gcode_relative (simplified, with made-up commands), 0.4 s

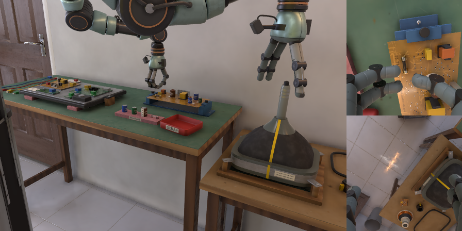R 603 -145 270, 0 0 -100, 0 100 0, 126, tips 0 -75 146, 12 74 147, -12 74 147. L 401 504 93, 0 0 -100, 76 66 0, 13, tips 0 19 130, 12 -13 131, -12 -9 131. Base. Camera 264 -701 408, 16 92 -35, 99 -16 2

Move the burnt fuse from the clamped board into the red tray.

T2 G91 G1 X0.0 Y0.0 Z0.0 A0.0 B0.0 C0.0 S0.0
T2 M100 (thumb) 0.0 -5.8 0.2
T2 M100 (index) 0.0 6.7 0.1
T2 M100 (middle) 0.0 2.8 0.1
